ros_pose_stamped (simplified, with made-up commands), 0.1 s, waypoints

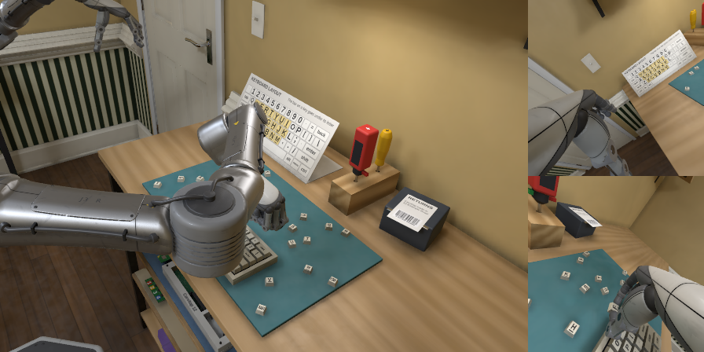R 627 -316 53, 3 -4 -100, 29 -95 5, 4, tips 17 36 122, 19 65 124, 7 47 78, -11 44 69. L 567 322 295, 0 0 -100, -100 0 0, 104, tips 9 10 133, 25 -112 135, 7 -113 135, -11 -113 131. Base. Camera 195 -836 675, 51 63 -58, 80 -60 5
right_pose: {position: {x: 0.6274, y: -0.3162, z: 0.0530}, orientation: {x: 0.989, y: 0.149, z: 0.011, w: 0.024}}
right_gripper: {position: 0.0036}
right_thumb: {thumb_x: 0.0173, thumb_y: 0.0360, thumb_z: 0.1223}
right_index: {index_x: 0.0188, index_y: 0.0649, index_z: 0.1237}
right_middle: {middle_x: 0.0068, middle_y: 0.0466, middle_z: 0.0780}
right_ring: {ring_x: -0.0107, ring_y: 0.0438, ring_z: 0.0694}
left_pose: {position: {x: 0.5670, y: 0.3219, z: 0.2946}, orientation: {x: 0.708, y: -0.707, z: -0.001, w: 0.001}}
left_gripper: {position: 0.1037}
left_thumb: {thumb_x: 0.0088, thumb_y: 0.0099, thumb_z: 0.1331}
left_index: {index_x: 0.0249, index_y: -0.1125, index_z: 0.1348}
left_middle: {middle_x: 0.0065, middle_y: -0.1126, middle_z: 0.1353}
left_ring: {ring_x: -0.0114, ring_y: -0.1132, ring_z: 0.1313}
base: {forward: 0.0000, left: 0.0000, turn_left: 0.000}

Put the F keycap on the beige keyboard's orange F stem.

right_pose: {position: {x: 0.5825, y: -0.2388, z: 0.0544}, orientation: {x: 0.999, y: 0.038, z: 0.000, w: 0.026}}
right_gripper: {position: 0.0014}
right_thumb: {thumb_x: 0.0172, thumb_y: 0.0377, thumb_z: 0.1224}
right_index: {index_x: 0.0187, index_y: 0.0642, index_z: 0.1236}
right_middle: {middle_x: 0.0067, middle_y: 0.0465, middle_z: 0.0787}
right_ring: {ring_x: -0.0108, ring_y: 0.0438, ring_z: 0.0693}
left_pose: {position: {x: 0.5668, y: 0.3218, z: 0.2940}, orientation: {x: 0.708, y: -0.707, z: 0.000, w: 0.001}}
base: {forward: 0.0002, left: 0.0002, turn_left: 0.000}
